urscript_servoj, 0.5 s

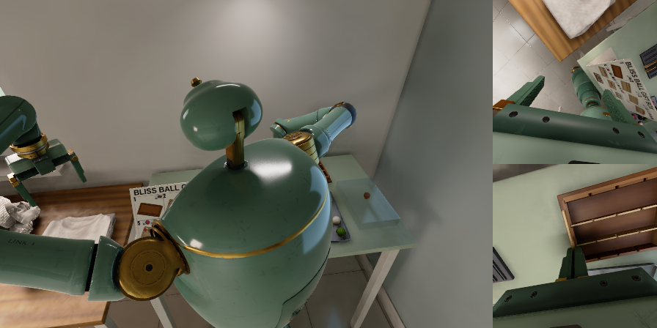R joints 70 90 -95 101 -116 73 30, 323 -529 86, 0 0 -100, -62 -79 0, 2. L joints 137 51 -112 101 160 -121 88, 425 277 433, 0 0 -100, 0 -100 0, 110. Torso joints 415. Base. Camera -295 303 891, 56 -56 -61, -72 -69 -3
servoj([1.2258, 1.5763, -1.6557, 1.7652, -2.0281, 1.2704, 0.5292]) # right
rq_move(250) # right
servoj([2.3961, 0.8844, -1.9540, 1.7550, 2.7847, -2.1078, 1.5354]) # left
rq_move(0) # left
set_torso([0.415])
set_base([0.000, 0.000, 0.0000])

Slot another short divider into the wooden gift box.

servoj([1.2761, 1.7122, -1.7958, 1.5565, -1.8249, 1.1546, 0.1654]) # right
rq_move(255) # right
servoj([2.3954, 0.8837, -1.9537, 1.7541, 2.7844, -2.1084, 1.5356]) # left
set_base([0.000, 0.000, -0.0001])
